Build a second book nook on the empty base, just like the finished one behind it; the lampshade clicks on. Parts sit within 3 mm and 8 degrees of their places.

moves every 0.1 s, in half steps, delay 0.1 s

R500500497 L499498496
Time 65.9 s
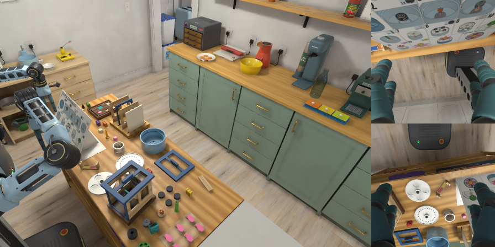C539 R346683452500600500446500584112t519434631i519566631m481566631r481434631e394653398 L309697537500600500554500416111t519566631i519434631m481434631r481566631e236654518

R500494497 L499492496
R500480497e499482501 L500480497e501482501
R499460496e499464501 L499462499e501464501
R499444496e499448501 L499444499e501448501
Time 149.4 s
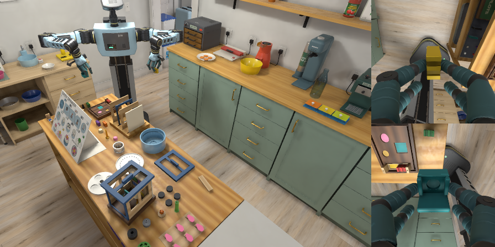C539 R327700649518597518430500571037t519474631i519527632m481538631r481462631e255658684 L449701672489599509436499423013t519515631i519486631m481475631r481525631e493659733

hold
hold
hold
hold
hold
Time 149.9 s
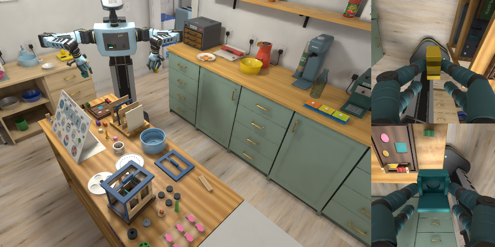C539 R327700649518597518430500571037t519474631i519527632m481538631r481462631e255658684 L449701672489599509436499423013t519515631i519486631m481475631r481525631e493659733

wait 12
L480496491
L458494476
L428492457498502499500
L402490440496504498500
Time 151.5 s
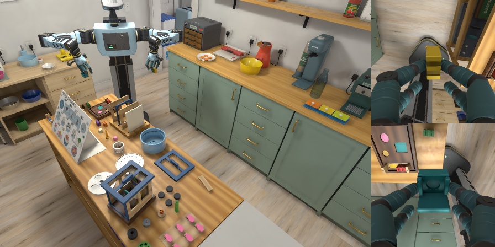C539 R327700650518597518430500571037t519474631i519527632m481538631r481462631e255658684 L445701669489599509436499423013t519515631i519486631m481475631r481525631e492658730

L384486427494506499500
L375484423492506498500
L371484421491508500500e421478387
L371484421491508500500
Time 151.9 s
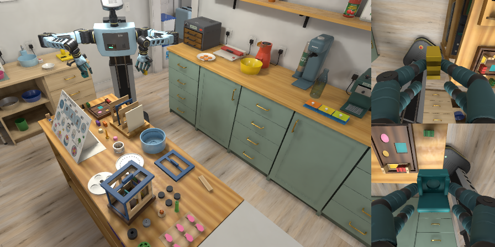C539 R327700649518597518430500571037t519474631i519527632m481538631r481462631e255658684 L427699657490599507433498426013t519515631i519486631m481475631r481525631e485656712

L370482418491508500500
L372482419492506498500
L376484421492506498500
L385484425
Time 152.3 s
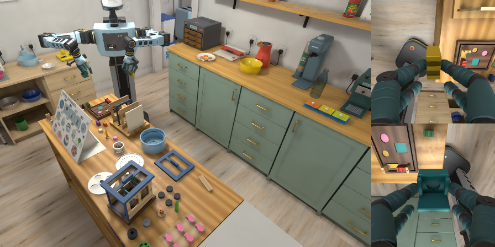C539 R327700649518597518430500571037t519474631i519527632m481538631r481462631e255658684 L403696642492600503430497429013t519515631i519486631m481475631r481525631e464652691

L408486438493504501500
L431490454
L461494475
L483496490
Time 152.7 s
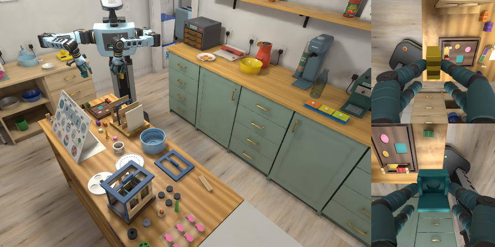C539 R327700649518597518430500571037t519474631i519527632m481538631r481462631e255658684 L390695633492600502428495430013t519515631i519486631m481475631r481525631e451651685

hold
hold
hold
hold
hold
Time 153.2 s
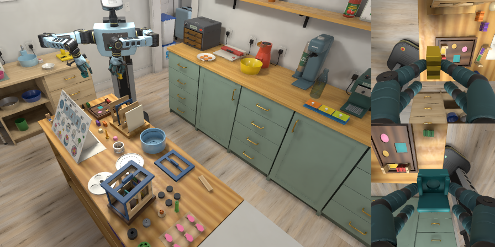C539 R327700649519597518430500571037t519474631i519527632m481538631r481462631e255658684 L389694632491600501428494430013t519515631i519486631m481475631r481525631e449651684

hold
L505498504
hold
hold
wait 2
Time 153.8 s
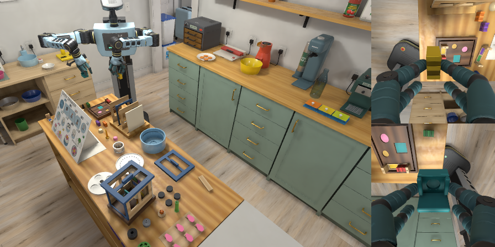C539 R327700649519597518430500571037t519474631i519527632m481538631r481462631e255658684 L389694632491600501428494430013t519515631i519486631m481475631r481525631e449651684

B499496500
B496485501
B491471502
B488459503
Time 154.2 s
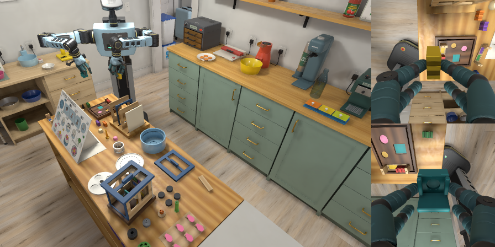C539 R323700650518597518430499571037t519474631i519527632m481538631r481462631e250658684 L386694632490600501429494430013t519515631i519486631m481475631r481525631e443651685

B486453503
B487455503
B489463502
L513502500500500500500 B493477502
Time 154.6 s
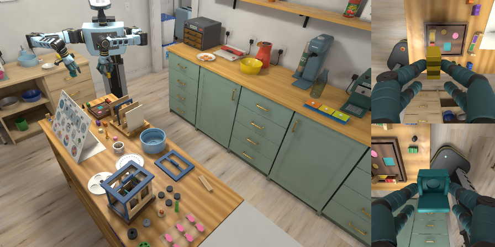C539 R303700651519596518429500571037t519474631i519527632m481538631r481462631e235658684 L366694634492600500429494430013t519515631i519486631m481475631r481525631e428650687

hold
hold
hold
hold
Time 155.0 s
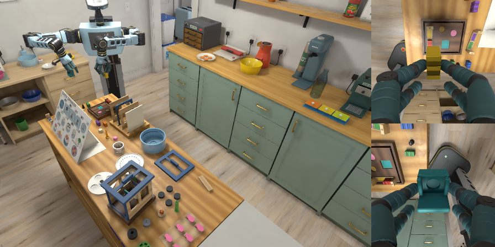C539 R302700651518597518429500570037t519474631i519527632m481538631r481462631e230657684 L365694634491600501429494429013t519515631i519486631m481475631r481525631e423651688

hold
hold
hold
hold
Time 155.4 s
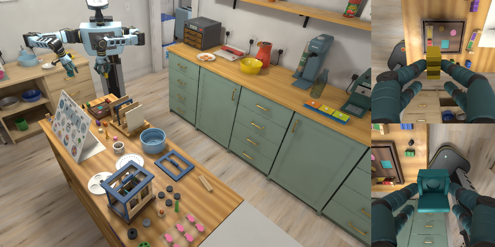C539 R301700651518597518429500570037t519474631i519527632m481538631r481462631e229658685 L363694635492600501429495430013t519515631i519486631m481475631r481525631e423650688

L505500503
hold
hold
L500524504
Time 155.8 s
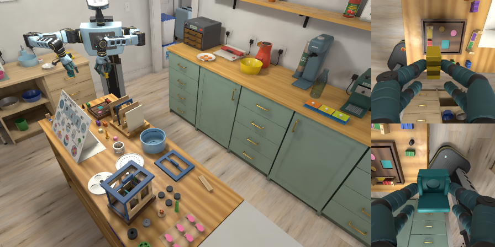C539 R302700651518597518429500570037t519474631i519527632m481538631r481462631e229658684 L364694634492600501429494429013t519515631i519486631m481475631r481525631e423651688

L503552504
L505592504
L503622504
L503646504
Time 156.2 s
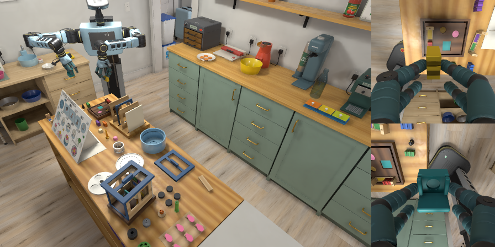C539 R301700651518597518429500570037t519474631i519527632m481538631r481462631e229658684 L364704635492600501429495429013t519515631i519486631m481475631r481525631e424654688

L500656504
L500656504
L500648504
L500622504
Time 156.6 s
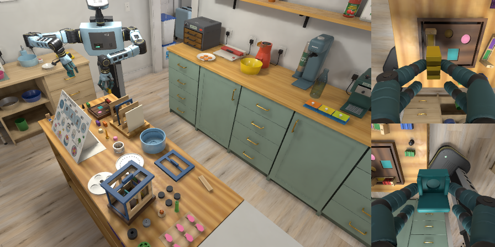C539 R301700651518597518429500570037t519474631i519527632m481538631r481462631e229658684 L364730635492600501429495429013t519515631i519486631m481475631r481525631e424665687

L500590504
L500552504
L501524503
hold
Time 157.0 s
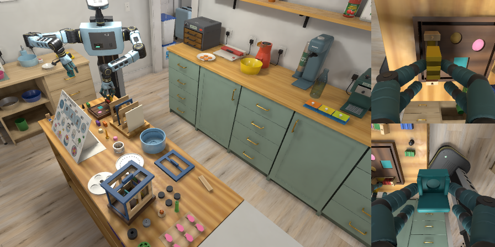C539 R301700651518597518429500570037t519474631i519527632m481538631r481462631e229658685 L364744635492600501429495429013t519515631i519486631m481475631r481525631e422673687

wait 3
L502500501501500498500
L504504500504500497500
L504512500
L504522500
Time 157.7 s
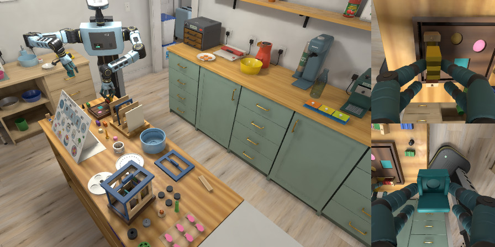C539 R301700651518597518429500570037t519474631i519527632m481538631r481462631e229658684 L364745635492600501429495430013t519515631i519486631m481475631r481525631e421674687

L502534501
L501542503
L501542503
L501536503
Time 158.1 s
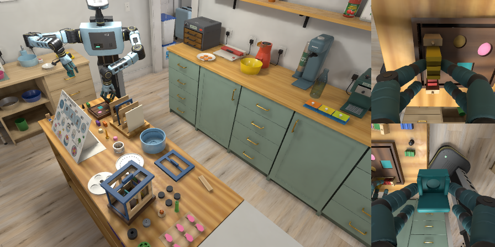C539 R301700651518597518429500570037t519474631i519527632m481538631r481462631e229658684 L364750634493600503429497429013t519515631i519486631m481475631r481525631e420676687

L503526504
L501514503
L503508504
L503504504
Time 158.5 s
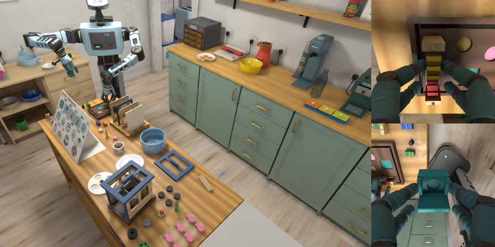C539 R301700651518597518429500570037t519474631i519527632m481538631r481462631e229658684 L364755634493600502429497429013t519515631i519486631m481475631r481525631e419679687

L501502503
L499502502
L498500504
hold
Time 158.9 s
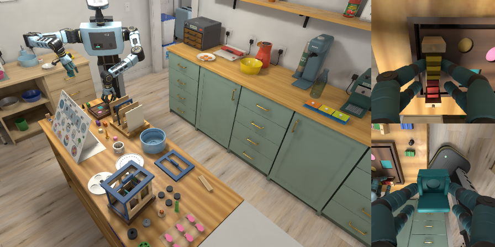C539 R301700651518597518429500570037t519474631i519527632m481538631r481462631e229658684 L364756634493600502429497429013t519515631i519486631m481475631r481525631e418679687

L500500504501500503500
L503500504503500504500
L504500502505500507500
L504500500509500509500
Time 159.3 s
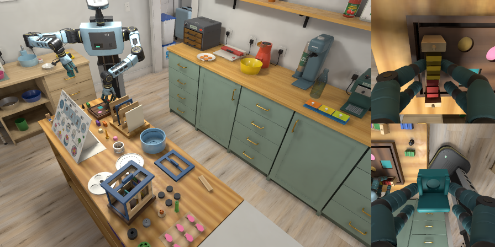C539 R301700651518597518429500570037t519474631i519527632m481538631r481462631e229658684 L364756635492600503429496429013t519515631i519486631m481475631r481525631e418679687

L505500498509500509500
L504500500509500509500
L504502500
L502502501
